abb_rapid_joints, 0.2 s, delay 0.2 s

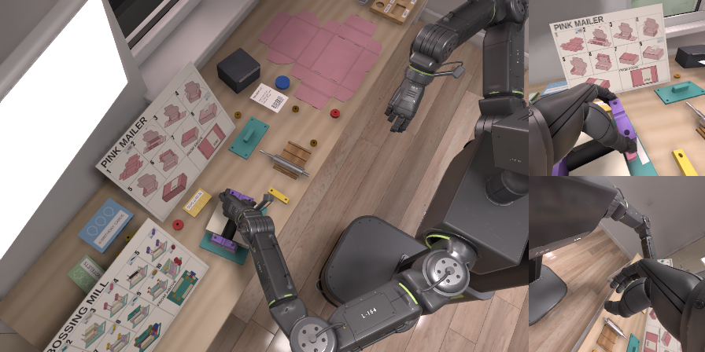R joints 132 55 -96 127 142 -65 -26, 303 -85 372, 0 -1 -100, -13 99 -1, 22, tips 13 22 105, 20 57 106, 5 57 105, -8 34 56, -18 33 50. L joints 88 64 -104 103 64 -30 74, 582 230 124, 9 -51 -85, -99 -16 -1, 71, tips 12 3 105, 20 -81 105, 6 -81 106, -8 -36 47, -18 -36 43. Torso joints 679. Base. Camera 348 515 1178, 19 -34 -92, -85 -53 2
T_ROB_R: MoveAbsJ [131.7,55.2,-95.6,126.8,141.9,-65.2,-26.4], vmax, fine, tool0;
T_ROB_R: g_MoveTo 22.2;
T_ROB_R: Set_thumb [12.6,22.0,104.6];
T_ROB_R: Set_index [19.5,56.9,105.7];
T_ROB_R: Set_middle [4.8,56.6,105.4];
T_ROB_R: Set_ring [-8.4,33.5,55.6];
T_ROB_R: Set_little [-18.1,32.7,49.7];
T_ROB_L: MoveAbsJ [87.9,63.5,-103.6,102.5,64.0,-30.1,73.7], vmax, fine, tool0;
T_ROB_L: g_MoveTo 71.3;
T_ROB_L: Set_thumb [12.0,2.5,104.7];
T_ROB_L: Set_index [19.7,-81.3,105.4];
T_ROB_L: Set_middle [5.6,-81.4,105.6];
T_ROB_L: Set_ring [-8.2,-36.0,46.9];
T_ROB_L: Set_little [-18.4,-35.5,42.6];
Set_torso [678.9];
Set_base [0.0,0.0,0.0];

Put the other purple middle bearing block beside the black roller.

T_ROB_R: g_MoveTo 22.0;
T_ROB_R: Set_thumb [12.8,22.6,104.6];
T_ROB_R: Set_index [19.5,56.4,105.7];
T_ROB_R: Set_middle [4.9,57.1,105.6];
T_ROB_R: Set_ring [-8.4,33.6,55.6];
T_ROB_R: Set_little [-17.9,32.6,49.5];
T_ROB_L: MoveAbsJ [86.1,63.1,-103.6,101.8,62.1,-28.9,74.8], vmax, fine, tool0;
T_ROB_L: g_MoveTo 56.4;
T_ROB_L: Set_thumb [11.8,-18.4,105.7];
T_ROB_L: Set_index [18.9,-70.6,106.4];
T_ROB_L: Set_middle [5.6,-69.3,105.4];
T_ROB_L: Set_ring [-8.2,-36.2,46.8];
T_ROB_L: Set_little [-18.2,-35.6,42.6];
